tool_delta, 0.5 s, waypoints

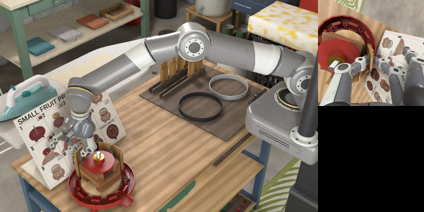R -295 1095 1163, -13 99 4, -90 -14 42, 2, tips 0 -14 176, 30 95 176, 0 11 179, -30 95 177. Base. Camera 1266, 0 61 79, 100 0 0

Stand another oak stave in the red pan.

R500500499500500500511t500494500i500507496m500506499r500507496 B500500500
